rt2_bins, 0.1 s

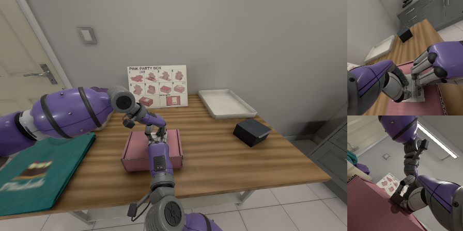R 487 12 103, 82 -5 -56, 57 8 82, 0, tips 16 43 124, 20 53 125, 4 51 124, -13 48 121. L 534 17 99, -3 8 -100, -36 93 9, 14, tips 15 -31 124, 21 -59 124, 4 -62 125, -13 -63 121. Base. Camera 191 -11 463, 80 -11 -59, -13 -99 0

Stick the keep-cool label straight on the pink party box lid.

0 128 128 128 128 128 128 255 128 123 130 128 131 129 128 130 129 128 129 128 128 128 128 128 128 128 207 128 128 128 128 128 128 128 128 128 128 128 128 128 128 128
